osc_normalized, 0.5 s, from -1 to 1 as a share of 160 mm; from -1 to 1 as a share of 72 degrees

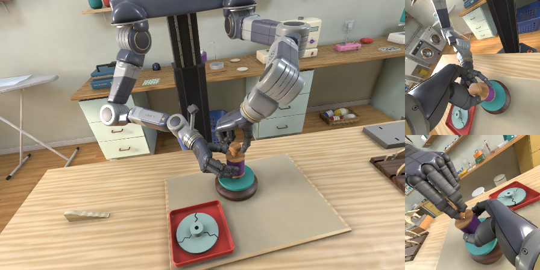R 530 26 104, 37 86 -34, 92 -40 0, 46, tips 16 16 124, 25 77 125, 7 77 125, -10 43 56, -22 41 51. L 533 30 172, 1 0 -100, 77 64 1, 32, tips 16 -23 124, 24 -70 126, 6 -70 126, -10 -43 56, -22 -42 51. Base. Camera 979 -119 542, -82 11 -57, 20 97 -11

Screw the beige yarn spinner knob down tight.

[-0.002, 0.004, 0.001, 0.000, 0.000, 0.000, 0.35, 0.000, 0.000, 0.000, 0.000, 0.000, 0.000, 0.000, 0.000, 0.000, 0.000, 0.000, 0.000, 0.000, 0.000, 0.000, -0.003, 0.001, -0.002, -0.002, -0.001, 0.778, 0.22, -0.007, 0.000, 0.000, 0.000, -0.006, -0.006, 0.000, -0.012, 0.000, 0.004, 0.009, 0.046, -0.004, 0.012, 0.036, 0.000, 0.000, 0.000]
